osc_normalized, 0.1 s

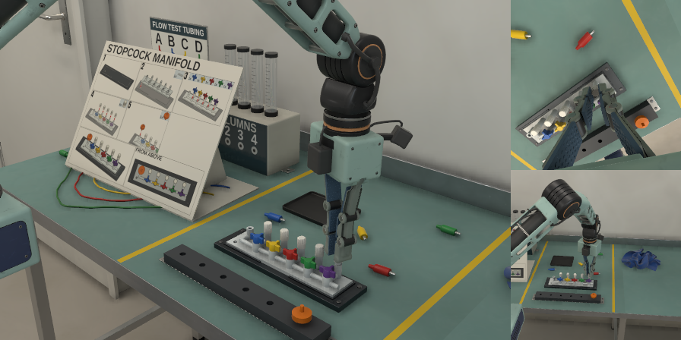R 450 -323 74, -1 1 -100, -38 -93 0, 12. Base. Camera -179 -740 520, 67 62 -40, 68 -73 -1

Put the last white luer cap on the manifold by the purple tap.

[0.001, 0.007, -0.002, 0.000, 0.000, 0.000, 1.00, 0.000, 0.000, 0.000]
